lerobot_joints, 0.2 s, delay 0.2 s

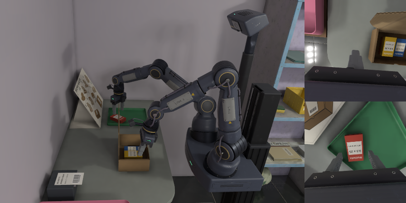R joints 4 54 -46 61 21 64 0, 558 -460 77, 0 0 -100, -62 -79 -1, 70. L joints -52 25 -45 112 -8 39 16, 454 148 182, 26 0 -97, 1 -100 0, 0. Torso joints 506. Base. Camera 552 1126 908, -12 -90 -43, -99 10 7
{"right_j1.pos": 3.8, "right_j2.pos": 54.3, "right_j3.pos": -45.5, "right_j4.pos": 60.9, "right_j5.pos": 20.8, "right_j6.pos": 64.3, "right_j7.pos": -0.3, "right_grip.pos": 64, "left_j1.pos": -52.3, "left_j2.pos": 25.2, "left_j3.pos": -44.7, "left_j4.pos": 111.5, "left_j5.pos": -7.8, "left_j6.pos": 38.9, "left_j7.pos": 15.7, "left_grip.pos": 0, "t1.pos": 506.3, "forward.pos": 0.0, "left.pos": 0.0, "turn_left.pos": 0.0}

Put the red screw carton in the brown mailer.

{"right_j1.pos": 5.8, "right_j2.pos": 58.0, "right_j3.pos": -43.7, "right_j4.pos": 61.6, "right_j5.pos": 21.8, "right_j6.pos": 59.6, "right_j7.pos": -0.7, "right_grip.pos": 64, "left_j1.pos": -52.3, "left_j2.pos": 25.3, "left_j3.pos": -44.6, "left_j4.pos": 111.5, "left_j5.pos": -7.7, "left_j6.pos": 38.9, "left_j7.pos": 15.7, "left_grip.pos": 0, "t1.pos": 506.3, "forward.pos": 0.1, "left.pos": -0.1, "turn_left.pos": 0.0}
